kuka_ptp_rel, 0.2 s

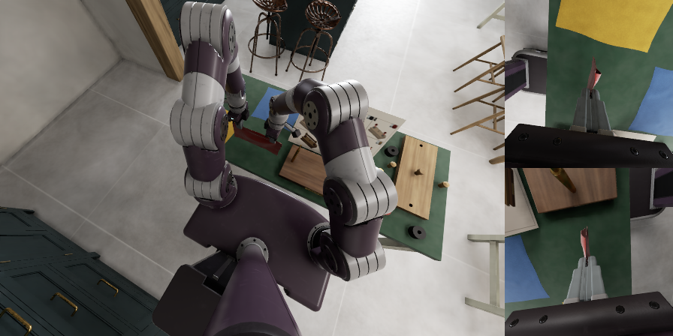R joints -43 42 15 85 0 37 -47, 390 122 182, 0 0 -100, -100 -1 0, 2. L joints 18 26 23 110 0 21 -107, 389 295 183, 1 0 -100, 100 1 1, 2. Torso joints 802. Base. Camera -7 27 851, 32 16 -93, 45 -89 0

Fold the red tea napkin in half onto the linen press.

R: PTP_REL {A1 -1.34, A2 -2.92, A3 0.82, A4 2.97, A5 0.04, A6 -0.85, A7 1.31}
R: GRIP(0.0)
L: PTP_REL {A1 0.91, A2 -3.09, A3 0.58, A4 3.32, A5 0.00, A6 -0.80, A7 -0.91}
L: GRIP(0.0)
